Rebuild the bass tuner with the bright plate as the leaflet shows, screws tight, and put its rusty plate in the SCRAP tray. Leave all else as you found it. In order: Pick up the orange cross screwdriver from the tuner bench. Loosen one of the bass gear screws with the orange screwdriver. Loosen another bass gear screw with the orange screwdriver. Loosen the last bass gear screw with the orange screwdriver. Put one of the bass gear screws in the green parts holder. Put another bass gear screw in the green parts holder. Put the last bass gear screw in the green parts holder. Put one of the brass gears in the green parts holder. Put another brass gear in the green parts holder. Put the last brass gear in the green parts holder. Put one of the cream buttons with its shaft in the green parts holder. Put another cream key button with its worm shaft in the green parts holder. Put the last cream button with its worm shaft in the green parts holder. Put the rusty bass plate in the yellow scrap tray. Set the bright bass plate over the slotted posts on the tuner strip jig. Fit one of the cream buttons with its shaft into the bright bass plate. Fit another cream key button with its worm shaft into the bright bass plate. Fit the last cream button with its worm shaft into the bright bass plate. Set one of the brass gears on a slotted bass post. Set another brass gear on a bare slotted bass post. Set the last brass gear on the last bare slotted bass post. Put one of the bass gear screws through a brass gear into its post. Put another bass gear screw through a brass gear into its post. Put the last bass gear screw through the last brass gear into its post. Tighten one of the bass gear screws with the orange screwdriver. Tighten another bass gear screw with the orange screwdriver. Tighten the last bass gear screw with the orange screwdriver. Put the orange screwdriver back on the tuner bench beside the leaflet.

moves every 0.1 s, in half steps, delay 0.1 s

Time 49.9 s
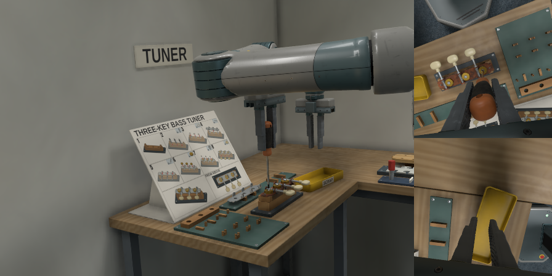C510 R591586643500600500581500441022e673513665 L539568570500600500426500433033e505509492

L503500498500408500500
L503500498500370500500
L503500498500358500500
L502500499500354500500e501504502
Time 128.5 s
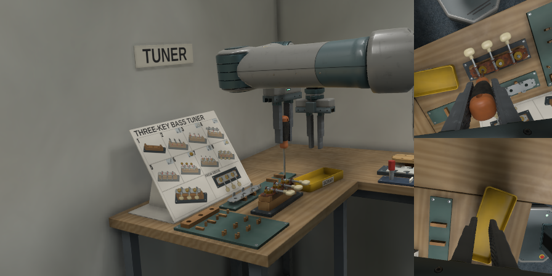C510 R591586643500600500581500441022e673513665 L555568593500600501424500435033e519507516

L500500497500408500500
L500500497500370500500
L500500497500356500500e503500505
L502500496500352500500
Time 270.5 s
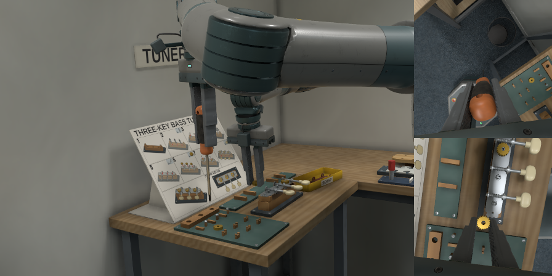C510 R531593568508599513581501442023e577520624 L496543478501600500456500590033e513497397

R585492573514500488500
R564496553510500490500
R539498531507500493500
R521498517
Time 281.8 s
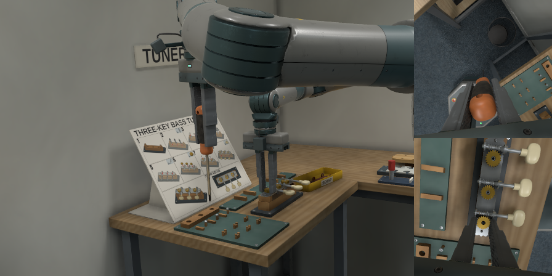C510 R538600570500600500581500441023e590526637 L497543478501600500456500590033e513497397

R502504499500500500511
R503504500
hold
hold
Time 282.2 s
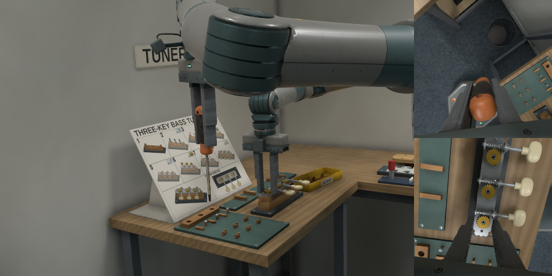C510 R538601570500600500581500442034e590526636 L496543478501600500456500590033e513497397

R503496500
R503488500
R499476498
R484464491
R464458476500500500484
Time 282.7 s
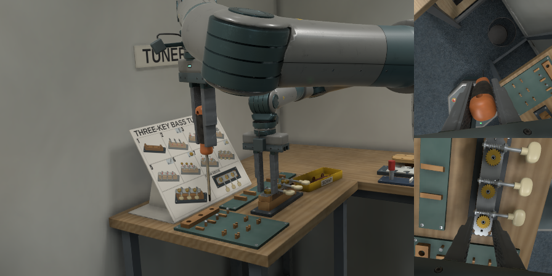C510 R538600570500600500581500441034e590526636 L496543478501600500456500590033e513497397

R431466458
R403480438
R383500426
R371512419
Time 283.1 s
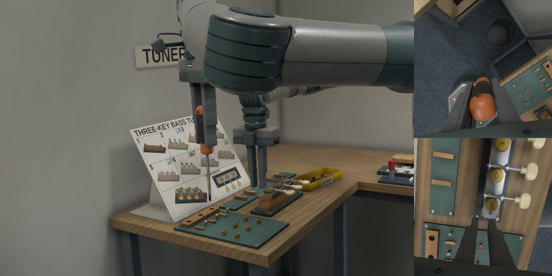C510 R529595564501600500581499441018e582523630 L497543478501600500456500590033e513497397

R367520417
R370524418
R379526424501500504500
R392528432
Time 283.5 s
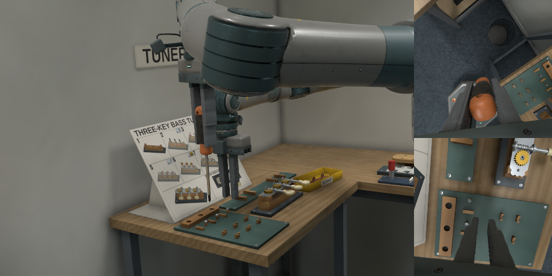C510 R507598551502600500581498441018e568524610 L496544478501600500456500590033e513496397

R421532450
R451534468
R476526487
hold
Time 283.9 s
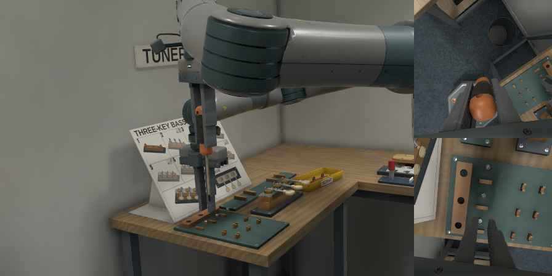C510 R493603541501600500581499441018e561526592 L496544478501600500456500590033e513496397

R498504501
R503500500
hold
hold
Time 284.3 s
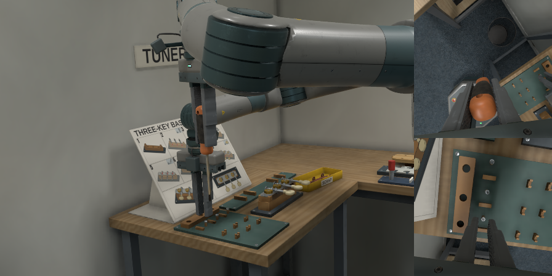C510 R491605541500600500581500441018e560527590 L497543478501600500456500590033e513496397

R504512502
R504524502
R504528502
R503524500
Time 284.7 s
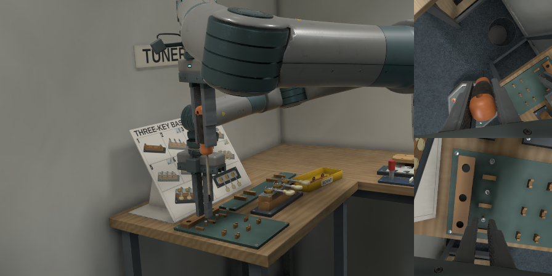C510 R491606541500600500581500441018e561528590 L496543478501600500456500590033e513496397

R503516500
hold
R504504502
hold
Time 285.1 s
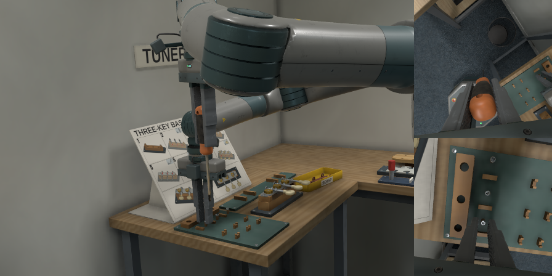C510 R491610541500600500581500441018e561530589 L496543478501600500456500590033e513496397

R504500502500500500482
R503498500
hold
hold
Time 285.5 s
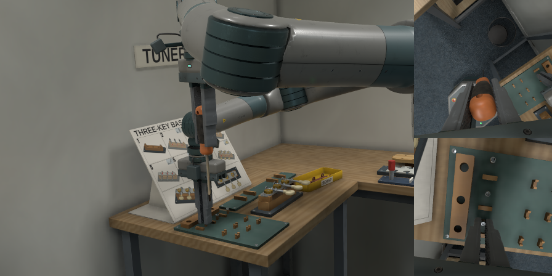C510 R491610541500600500581500441008e561530589 L496543478501600500456500590033e513496397

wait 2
R503486500
R507474503
R517456510
R536446521
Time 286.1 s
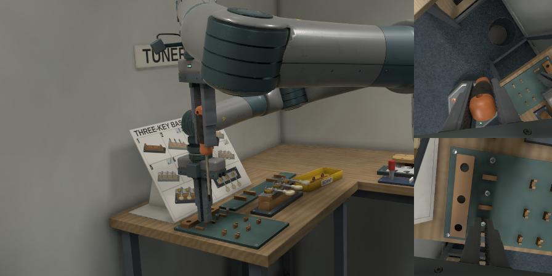C510 R491608541500600500581500442008e561529589 L496543478501600500456500590033e513496397

R569442542
R598446561
R620448575
R632450581
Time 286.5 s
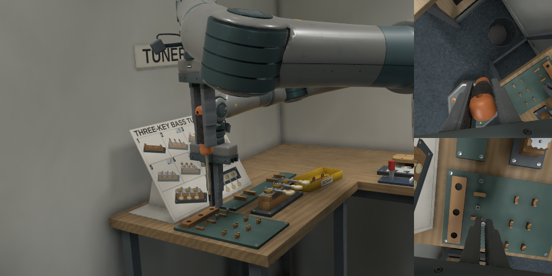C510 R502600548499600501581501442008e565525602 L496543478501600500456500590033e513496397

R636454583
R636460583
R631468579
R622478574
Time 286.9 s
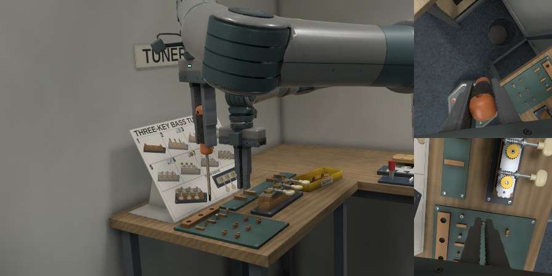C510 R523593561499600500581501442008e577522623 L497543478501600500456500590033e513496397

R600486560
R575492545
R545494527
hold
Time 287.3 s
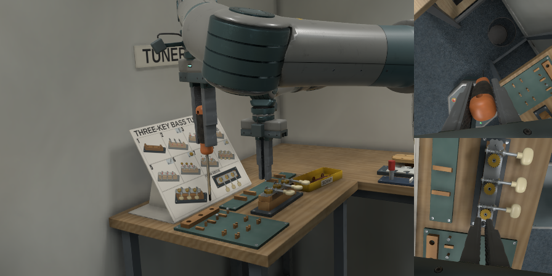C510 R538590570499600500581501442008e589520637 L497543478501600500456500590033e513497397

hold
hold
hold
hold
R502514499
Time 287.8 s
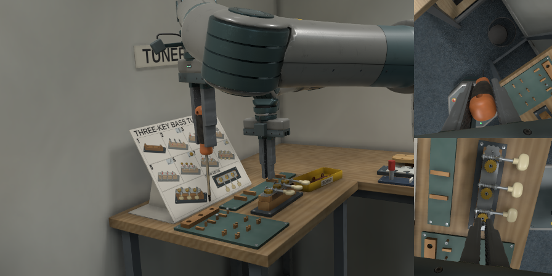C510 R539590571500600500581500441008e591520639 L496544478501600500456500590033e513497397

R500528497
R498540494
R497538495
R498528497
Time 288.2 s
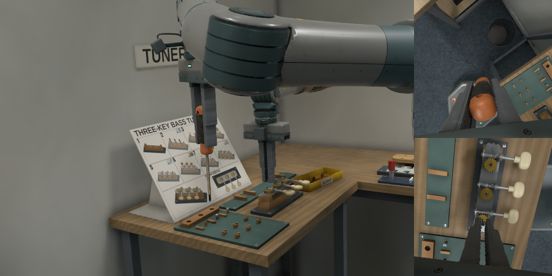C510 R539594571500600500581500441008e591522638 L496543478501600500456500590033e513497397

R502516499
R503508500
R503506500
R503506500
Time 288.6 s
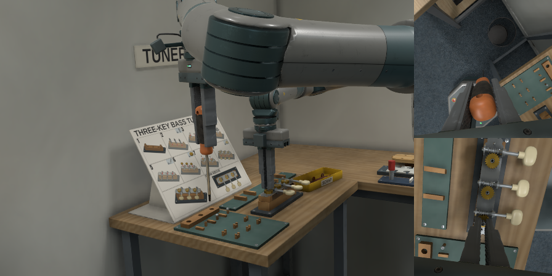C510 R538598570500600500581500441008e591525637 L496543478501600500456500590033e513497397

R503506500
hold
hold
hold
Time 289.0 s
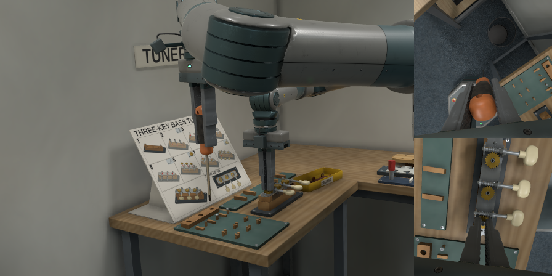C510 R538599570500600500581500441008e591525637 L496543478501600500456500590033e513497397

R503500500500498500510
hold
hold
hold
R503492500
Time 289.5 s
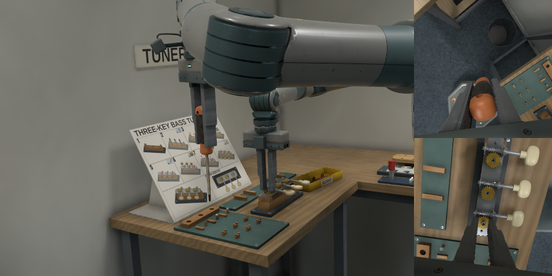C510 R538599570500600500582500442018e591525637 L496543478501600500456500590033e513497397

R503482500
R489472495
R468468486
R436474471
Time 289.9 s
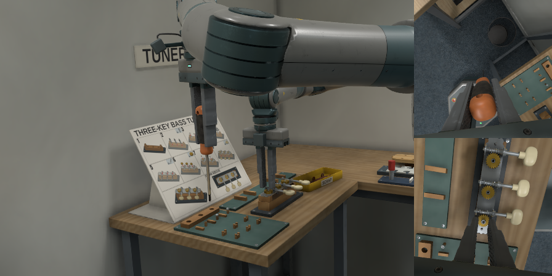C510 R538597570500600500582500442018e590524637 L497543478501600500456500590033e513497397

R405486454
R380502443
R365518436
R366530437
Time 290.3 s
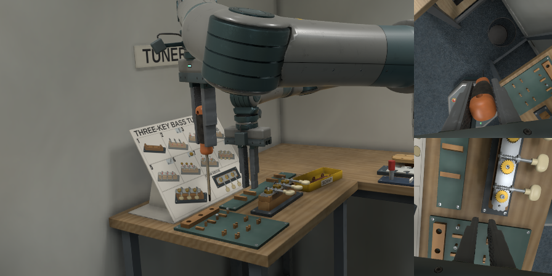C510 R522595563501600500582499442018e581523628 L496543478501600500456500590033e513497397

R376536440
R399540453
R432542469
R464536484
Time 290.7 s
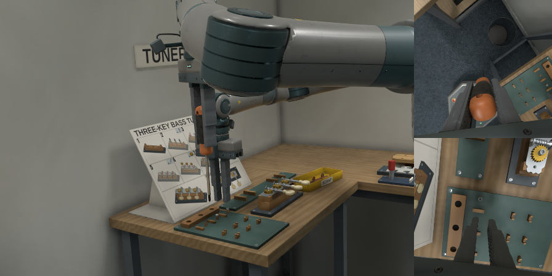C510 R503601553502600500582499442018e568525609 L496544478501600500456500590033e513496397

R487524495
R497510500
hold
hold
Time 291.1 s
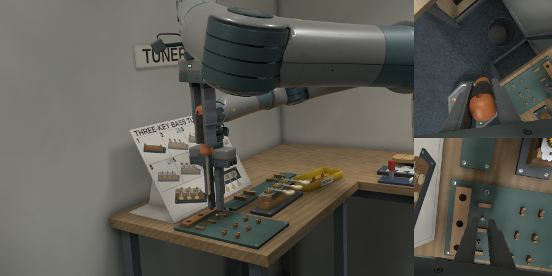C510 R499605552501600500582500442018e566527604 L497543478501600500456500590033e513496397

hold
R503512500
R502524503
R504528502
R502524503
